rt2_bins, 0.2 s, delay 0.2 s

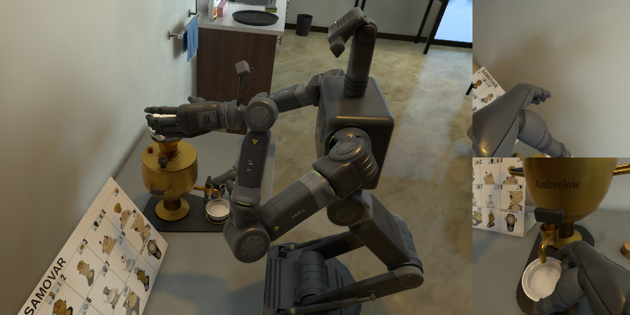R 391 89 51, -1 63 -78, 100 1 0, 56, tips 15 -2 125, 15 92 126, 6 45 63, -10 43 56, -22 42 51. L 492 244 515, 73 -64 -24, -66 -75 0, 96, tips 15 12 123, 21 -106 124, 4 -106 125, -13 -107 122, -28 -104 102. Base. Camera 274 960 921, 6 -80 -60, -99 -12 6

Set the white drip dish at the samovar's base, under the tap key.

0 128 128 124 129 128 129 147 128 128 128 128 128 128 128 128 128 128 128 128 128 128 128 128 128 128 128 128 128 0 128 128 128 128 128 128 128 128 128 128 128 128 128 128 128 128 128 128
